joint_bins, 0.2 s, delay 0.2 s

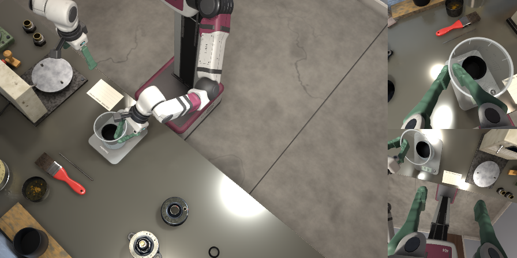R joints 113 6 8 -156 115 -158, 527 17 1248, 0 0 -100, 0 -100 0, 100. L joints 39 34 86 -139 82 3, 603 234 1041, 63 -18 -75, -17 -98 10, 3. Torso joints 807. Camera 848 693 2321, -32 -21 -92, -65 76 5

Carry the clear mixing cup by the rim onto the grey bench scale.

128 128 128 128 128 128 255 127 127 128 127 127 128 8 128
